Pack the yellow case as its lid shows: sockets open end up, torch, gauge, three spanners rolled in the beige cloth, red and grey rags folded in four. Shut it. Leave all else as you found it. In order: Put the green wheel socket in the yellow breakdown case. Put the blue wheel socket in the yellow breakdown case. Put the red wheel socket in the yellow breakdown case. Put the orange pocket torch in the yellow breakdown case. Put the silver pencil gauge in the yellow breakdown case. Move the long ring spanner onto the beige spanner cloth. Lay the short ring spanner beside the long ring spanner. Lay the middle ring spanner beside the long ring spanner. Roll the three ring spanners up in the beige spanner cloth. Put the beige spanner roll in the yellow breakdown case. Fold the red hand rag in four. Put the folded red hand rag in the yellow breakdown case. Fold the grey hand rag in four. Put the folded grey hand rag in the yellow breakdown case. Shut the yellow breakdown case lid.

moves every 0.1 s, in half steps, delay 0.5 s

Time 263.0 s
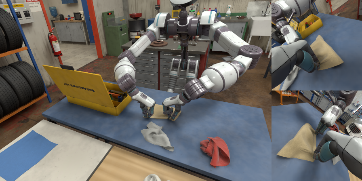C531 R506661442500600500590500455000t521547654i525568656m509555584e475610561 L542662437500600500590500455000t521454653i525432655m509445583e660591475

hold
hold
R500496500e497492500 L500498500
R499490498e496490498 L502492499
R499480498e496488498 L500484497
R499476498e496490498 L500478497
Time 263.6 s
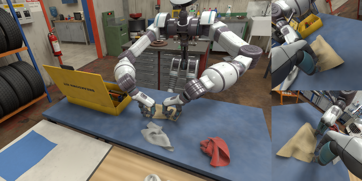C531 R506661442500600500590500455009t522538653i523579655m509555593e475610561 L542662437500600500589500455009t521463653i523421655m509445593e660591475

R500468500499504498500e491488502 L499470496500498500500
R501468504502510499500 L506468495500494500500
R507468512500518500500 L517464492500488500500e527478500
R511470522500528500500 L530466490500480500500e546474501
R513472530500534500500 L543464488501472502500e561472505
R514470532500538500500 L549460486501468502500
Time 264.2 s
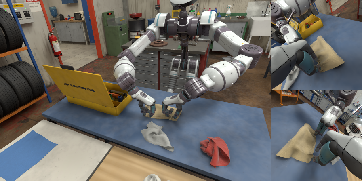C531 R506656441499600500589500455009t522538653i523579655m509555593e473608560 L542658436500600500590500455009t521463653i523421655m509445593e660589475

R515470534500538500500 L554460485500466500500
R517474532499538498500 L552464486500464500500
R515474531499540498500 L551466485500464500500
R516476528499540498500 L551468485500464500500e562470516
R520484527502538499500 L548476484500466500500e558470517
